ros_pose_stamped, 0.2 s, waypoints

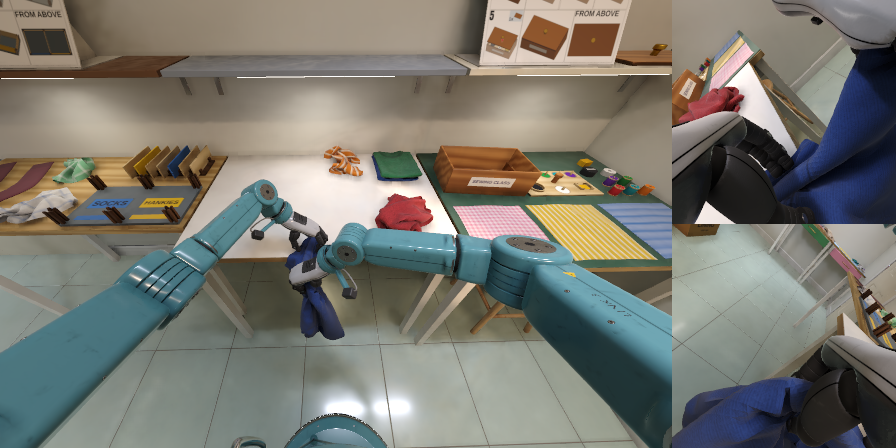R 441 68 788, 0 0 -100, 8 100 0, 0, tips -5 47 118, 19 35 119, 8 49 126. L 584 75 796, 0 0 -100, -3 100 0, 43, tips 15 -17 124, 21 -74 125, 4 -76 125. Base. Head -1 46. Camera 158 -1 1339, 70 -1 -72, -2 -100 0
right_pose: {position: {x: 0.4408, y: 0.0676, z: 0.7880}, orientation: {x: -0.041, y: -0.999, z: -0.001, w: 0.001}}
right_gripper: {position: 0.0000}
right_thumb: {thumb_x: -0.0048, thumb_y: 0.0467, thumb_z: 0.1180}
right_index: {index_x: 0.0194, index_y: 0.0351, index_z: 0.1191}
right_middle: {middle_x: 0.0084, middle_y: 0.0492, middle_z: 0.1261}
left_pose: {position: {x: 0.5841, y: 0.0749, z: 0.7960}, orientation: {x: -0.013, y: 1.000, z: -0.001, w: 0.002}}
left_gripper: {position: 0.0433}
left_thumb: {thumb_x: 0.0151, thumb_y: -0.0166, thumb_z: 0.1242}
left_index: {index_x: 0.0211, index_y: -0.0738, index_z: 0.1252}
left_middle: {middle_x: 0.0042, middle_y: -0.0758, middle_z: 0.1249}
base: {forward: 0.0000, left: 0.0000, turn_left: 0.000}
head: {pan: -0.017, tilt: 0.800}

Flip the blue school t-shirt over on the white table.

right_pose: {position: {x: 0.4395, y: 0.0686, z: 0.7884}, orientation: {x: -0.040, y: -0.999, z: -0.001, w: 0.001}}
right_thumb: {thumb_x: 0.0177, thumb_y: 0.0678, thumb_z: 0.1097}
right_index: {index_x: 0.0177, index_y: 0.0270, index_z: 0.1142}
right_middle: {middle_x: 0.0047, middle_y: 0.0377, middle_z: 0.1195}
left_pose: {position: {x: 0.5839, y: 0.0750, z: 0.7953}, orientation: {x: -0.013, y: 1.000, z: 0.000, w: 0.002}}
left_gripper: {position: 0.0360}
left_thumb: {thumb_x: 0.0151, thumb_y: -0.0205, thumb_z: 0.1242}
left_index: {index_x: 0.0211, index_y: -0.0695, index_z: 0.1252}
left_middle: {middle_x: 0.0042, middle_y: -0.0718, middle_z: 0.1249}
base: {forward: -0.0001, left: 0.0000, turn_left: 0.000}
